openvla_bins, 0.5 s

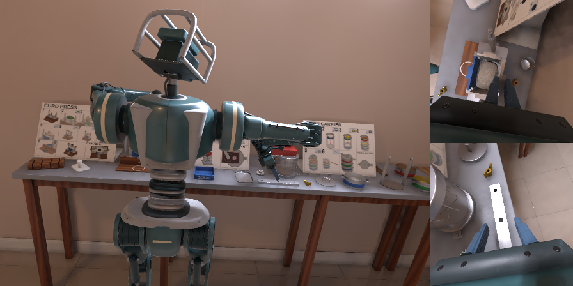R 306 159 1463, 46 83 31, 1 35 -94, 56. L -382 -59 1575, -42 86 31, -3 -35 94, 13. Base. Camera 690, 8 -93 -35

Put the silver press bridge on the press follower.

128 128 128 128 128 128 129 127 132 130 128 128 128 17 128 128 128
